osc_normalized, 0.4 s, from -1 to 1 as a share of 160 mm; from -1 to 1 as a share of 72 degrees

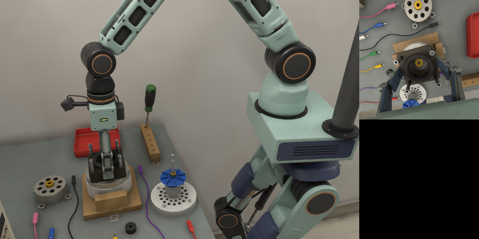R 529 115 114, 5 2 -100, 20 -98 -1, 91. Base. Camera 385 810 642, -6 -86 -51, -100 7 0

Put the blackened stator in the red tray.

[0.000, 0.005, 0.206, 0.000, 0.000, 0.000, -0.18, 0.000, 0.000, 0.000]
